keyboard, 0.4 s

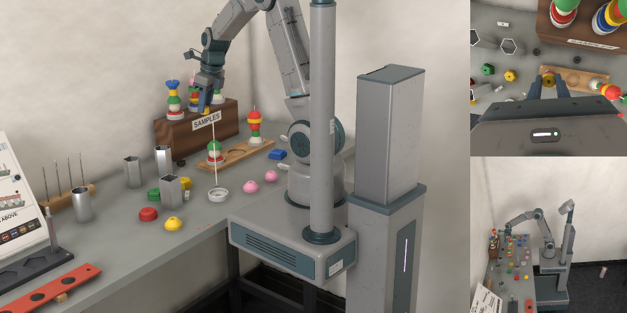R -125 593 1829, -23 97 12, 47 0 88, 27. Base. Camera 789, -2 39 92, 100 5 0

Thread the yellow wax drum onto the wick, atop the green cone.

> d9 f3 s5 x27
